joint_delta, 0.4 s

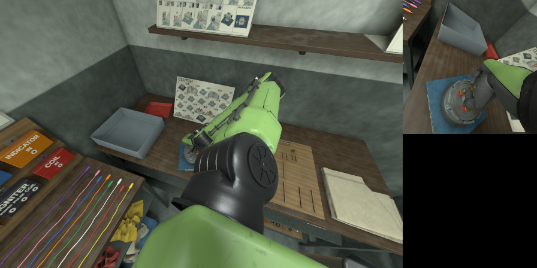R joints -55 81 122 -46 97, 300 -408 114, -4 -3 -100, 93 -36 -3, 9, tips 17 30 106, 18 64 108, 7 44 74, -10 40 66. Torso joints 873. Base. Head -66 52. Camera 81 -69 771, 25 -56 -79, -91 -41 0

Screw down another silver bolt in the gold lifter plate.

R497506500499507501t500500500i500500500m500500500r500500500 T496
